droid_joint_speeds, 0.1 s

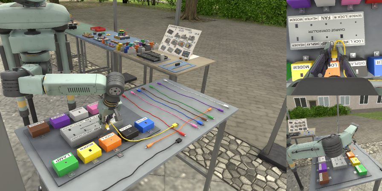R joints 13 103 -91 87 -57 103 59, 616 262 80, -39 -12 -91, -29 96 0, 17. Torso joints 617. Base. Camera 1397 118 628, -82 34 -46, 37 93 3

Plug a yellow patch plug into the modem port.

[-0.11, 0.12, -0.24, -0.10, 0.04, -0.11, -0.29, 0.89, -0.007, 0.000, 0.000, 0.00]
